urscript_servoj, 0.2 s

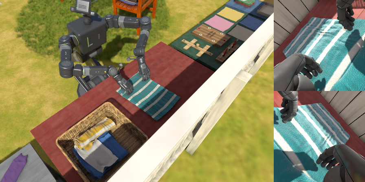R joints 108 34 -107 94 69 -51 50, 603 -103 817, -3 0 -100, 94 34 -3, 44, tips 15 17 125, 21 77 126, 4 76 125, -12 77 122, -27 79 109. L joints 107 32 -105 94 68 -53 53, 597 83 815, -3 0 -100, -94 34 3, 44, tips 15 -17 124, 21 -76 125, 4 -76 126, -13 -77 121, -27 -79 109. Torso joints 174. Base. Camera 1262 -702 1951, -41 45 -79, 72 69 2
servoj([1.8924, 0.6019, -1.8610, 1.6430, 1.2098, -0.8981, 0.8763]) # right
rq_move(137) # right
set_thumb([0.015, 0.017, 0.125]) # right
set_index([0.021, 0.077, 0.126]) # right
set_middle([0.004, 0.076, 0.125]) # right
set_ring([-0.012, 0.077, 0.122]) # right
set_little([-0.027, 0.079, 0.109]) # right
servoj([1.8717, 0.5644, -1.8332, 1.6492, 1.1789, -0.9303, 0.9178]) # left
rq_move(137) # left
set_thumb([0.015, -0.017, 0.124]) # left
set_index([0.021, -0.076, 0.125]) # left
set_middle([0.004, -0.076, 0.126]) # left
set_ring([-0.013, -0.077, 0.121]) # left
set_little([-0.027, -0.079, 0.109]) # left
set_torso([0.174])
set_base([0.000, 0.000, 0.0000])

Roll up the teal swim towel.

servoj([1.9048, 0.6326, -1.8602, 1.7249, 1.0694, -0.8927, 0.9797]) # right
set_index([0.020, 0.077, 0.125]) # right
set_middle([0.004, 0.077, 0.125]) # right
set_ring([-0.012, 0.076, 0.122]) # right
set_little([-0.028, 0.078, 0.109]) # right
servoj([1.8954, 0.5886, -1.8454, 1.7278, 1.0495, -0.9245, 1.0194]) # left
rq_move(138) # left
set_index([0.021, -0.077, 0.125]) # left
set_middle([0.004, -0.077, 0.125]) # left
